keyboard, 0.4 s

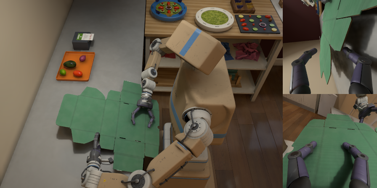R 0 1209 826, -17 36 -92, -94 -33 4, 72, tips 0 -45 146, 0 44 147. L -217 1150 681, 0 24 97, 1 97 -24, 72, tips 0 44 146, 0 -44 147. Base. Camera 1219, 0 76 65, 100 0 0

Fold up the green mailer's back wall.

R> a1 l2 L> d9 r1 w54 e9 j7 x1
